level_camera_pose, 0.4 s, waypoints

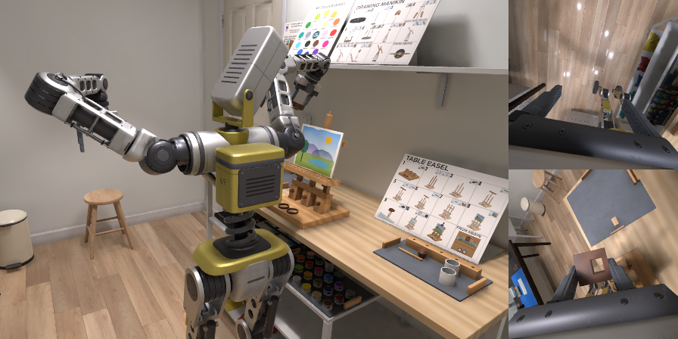R 194 169 1568, -42 89 20, 90 37 23, 53. L -509 283 1149, 0 100 0, 85 0 53, 110. Base. Camera 612, 1 29 96, 100 -3 0
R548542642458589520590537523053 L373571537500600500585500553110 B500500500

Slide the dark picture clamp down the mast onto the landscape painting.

R548542642458589520590537523044 B421500502
